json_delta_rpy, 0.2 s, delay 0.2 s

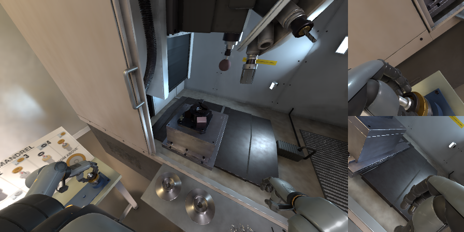R 410 -276 239, 1 -1 -100, 100 0 1, 30, tips 17 23 124, 26 70 125, 6 70 124, -15 71 121. L 239 573 113, 0 -1 -100, -100 6 0, 35, tips 17 -20 123, 26 -71 124, 6 -72 125, -14 -43 56. Base. Head 20 40. Camera 130 29 796, 72 26 -64, 34 -94 0

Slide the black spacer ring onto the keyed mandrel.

{"left": {"position": {"x": -0.5, "y": 0.1, "z": -0.4}, "grip": 0.38, "thumb": {"thumb_x": -1.1, "thumb_y": 11.5, "thumb_z": 1.9}, "index": {"index_x": -0.1, "index_y": -6.3, "index_z": 1.2}, "middle": {"middle_x": 0.0, "middle_y": -6.0, "middle_z": 1.1}}}
